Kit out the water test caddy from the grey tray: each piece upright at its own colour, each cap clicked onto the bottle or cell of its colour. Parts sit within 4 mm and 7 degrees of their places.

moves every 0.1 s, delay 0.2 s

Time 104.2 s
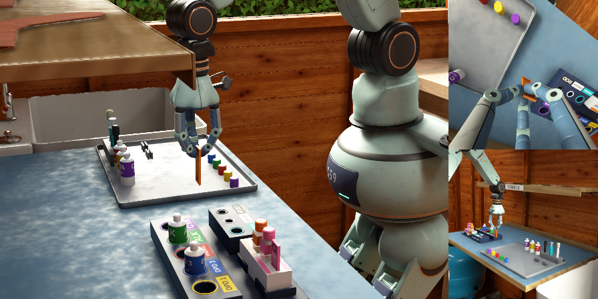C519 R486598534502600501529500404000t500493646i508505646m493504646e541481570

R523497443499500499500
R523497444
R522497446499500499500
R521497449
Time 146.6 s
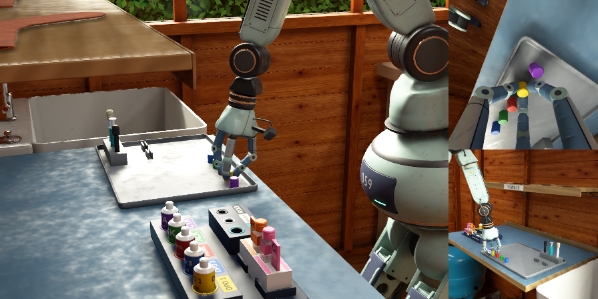C519 R500624576481598494407480470014t500484646i513507646m488507646e549484580

R499473480
R498474464500500499500
R496480451
R494486443500500499500
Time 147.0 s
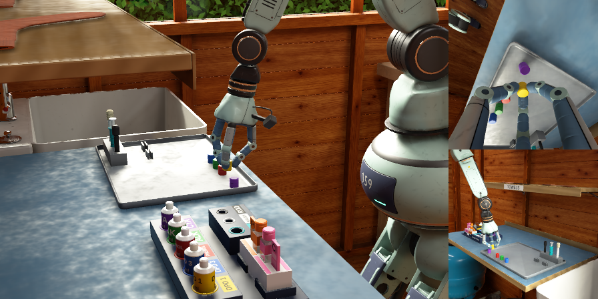C519 R499613568481598494407480470014t500484646i513507646m488507646e557478578

R495490440
R495492439499501498500
R495493439
R495494440499500499500
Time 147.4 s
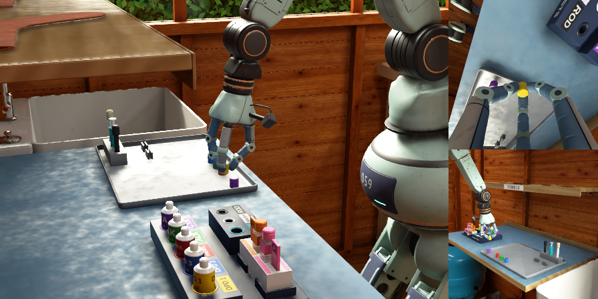C519 R497608543483598495406482471014t500484646i513507646m488507646e558479568

R495494440500499499500
R495494439
R495494440499500499500
R496494441499500498500
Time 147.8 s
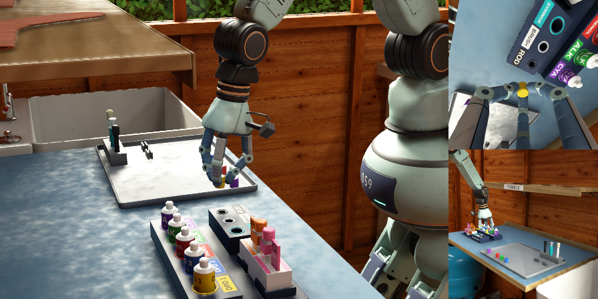C519 R494606516484599496406484470014t500484646i513507646m488507646e556485557

R495494441
R495493440
R495493441499500499500
R495493440
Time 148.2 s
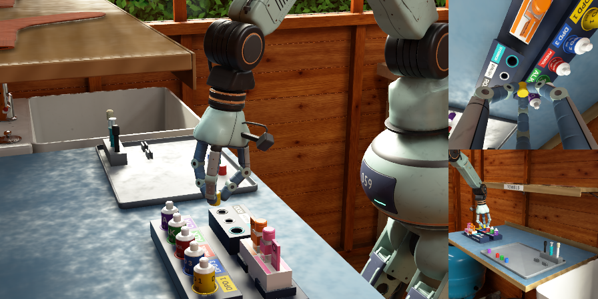C519 R492603490486599496406486470014t500484646i513507646m488507646e553493544

R495494442500500499500
R496495445
R496496451499500500500
R496498458499500500500
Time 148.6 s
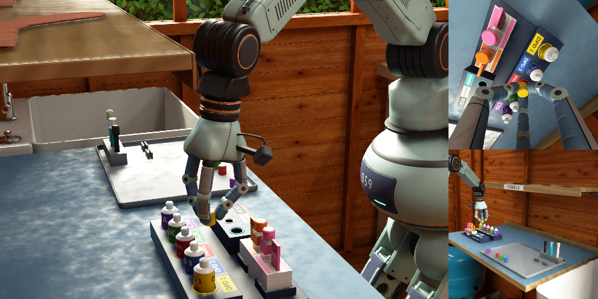C519 R490600465488599496405488470014t500484646i513507646m488507646e550508530

R496503470i485490491m514492492
R498508479499500500500
R499506491
R499502498
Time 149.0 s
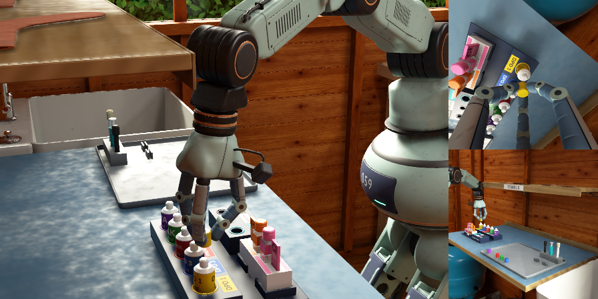C519 R489601451489599496405488470014t500484646i513507646m488507646e549523521

hold
hold
R500503500
R500506500501500500500
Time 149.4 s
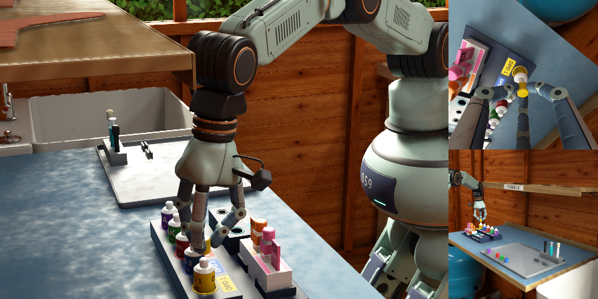C519 R489602450489599495405488471014t500484646i513507646m488507646e549524520

R500507500
R500508499
R500509500
R500509500
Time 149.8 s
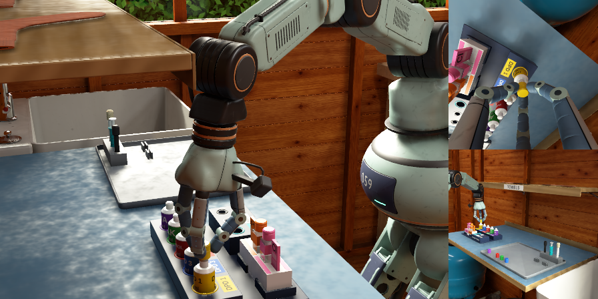C519 R489605450489599496405488470014t500484646i513507646m488507646e548525520

R500505500
R500502500
hold
hold
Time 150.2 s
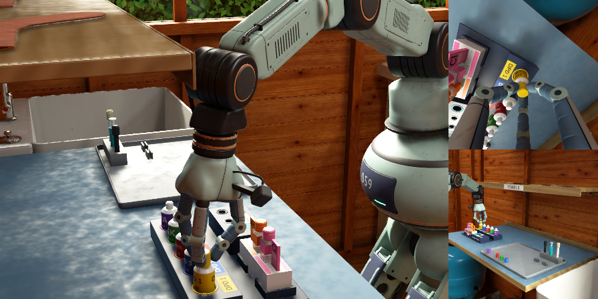C519 R489607450489599496405488470014t500484646i513507646m488507646e548526519

R500500500t500506497i492495496m507496496
Rt500499500i499500500m501500500
R499499500t500498500i502501500m498501500
R499497500t500496500i504502500m497502500
R500490500t500494500i507504500m493504500
R501483503t500494500i506504500m493504500
R502484515500501500500t500497500
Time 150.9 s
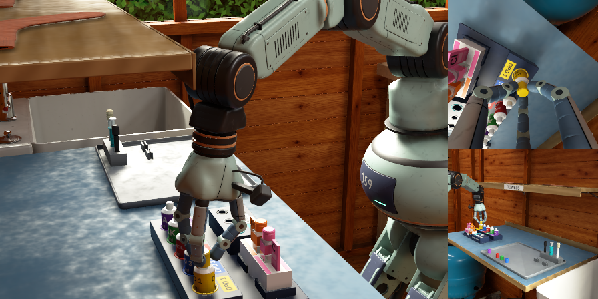C519 R489606450489599496405488470020t500480646i516509646m485508646e548525520

R503490530500502500500
R505497546500503501500
R507503557499503501500
R508506562499503501500
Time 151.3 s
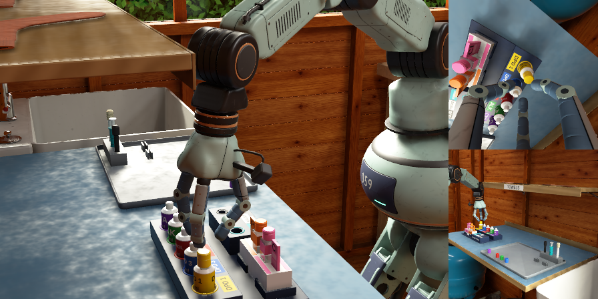C519 R490601459488599496405488472032t500476646i521512647m479512646e550510528

R508507564500504501500
R508508563500504500500
R508508563500504500500
R507508563500504500500
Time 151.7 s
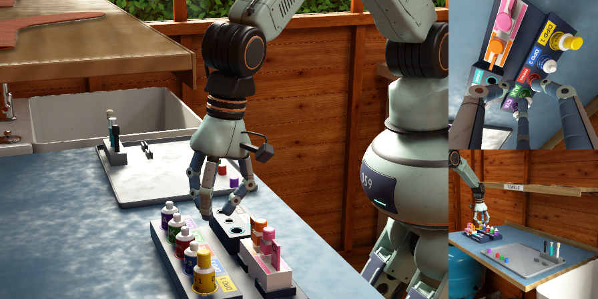C519 R493603486486599495404485478032t500476646i521512647m479512646e553493544

R507508564500504501500
R508507563500504501500
R508507563500503501500
R507508563500504501500
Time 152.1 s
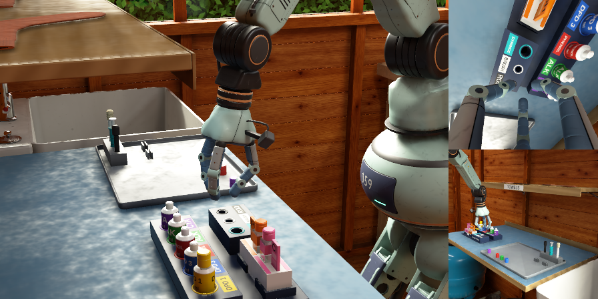C519 R496606514484599494403483484032t500476646i521512647m479512646e557484557

R507508562500504500500
R507507562500504500500
R507507560500504501500
R506507553500503501500
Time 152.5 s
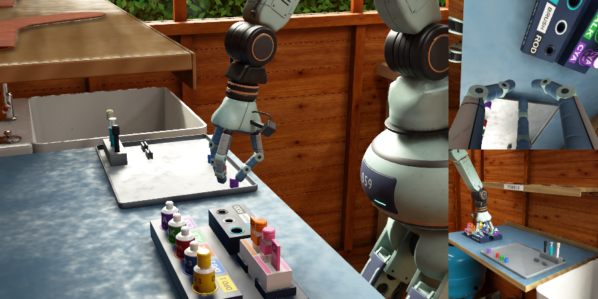C519 R500610541483598494402482489032t500476646i521512647m479512646e559479569

R505508543500502501500
R504511532500502500500
R502513520
R501509510
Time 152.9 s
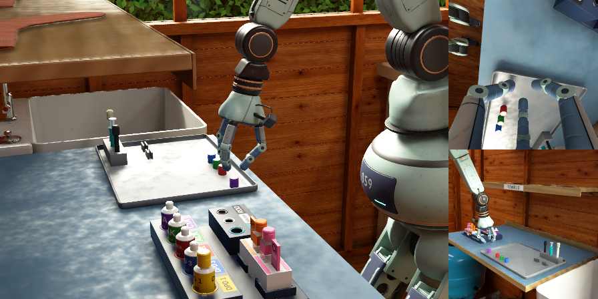C519 R502613562481598494402480494032t500476646i521512647m479512646e559478576

hold
hold
R500500500
hold
